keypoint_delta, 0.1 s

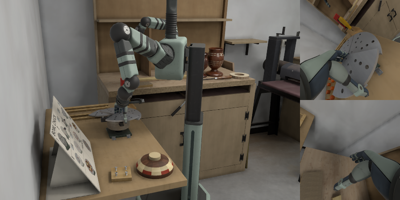R -167 328 2054, 0 100 2, -93 -1 36, 81, tips 13 -10 103, 18 89 104, 3 90 105, -11 90 102. L -139 539 1331, -3 100 9, 34 10 -94, 81, tips 14 20 98, 18 -98 100, 4 -97 102, -11 -93 100. Base. Camera 654, 0 32 95, 100 -1 0

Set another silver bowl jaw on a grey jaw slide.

R500500500 L502504499500499500502499501t497493503i499518506m500510502r502507502 B500500500
